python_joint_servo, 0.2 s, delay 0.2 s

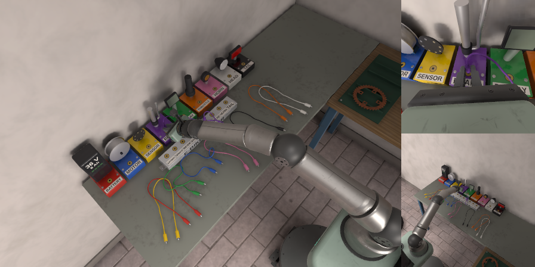R joints -10 62 3 58 -13 8 11, 883 172 74, 77 15 -61, 20 -98 1, 12. Torso joints 514. Camera 277 479 1117, 39 -32 -86, -72 -69 -7
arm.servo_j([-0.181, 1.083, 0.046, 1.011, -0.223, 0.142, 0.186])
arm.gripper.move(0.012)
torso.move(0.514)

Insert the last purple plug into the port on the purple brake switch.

arm.servo_j([-0.186, 1.125, 0.033, 1.008, -0.220, 0.104, 0.192])
arm.gripper.move(0.000)
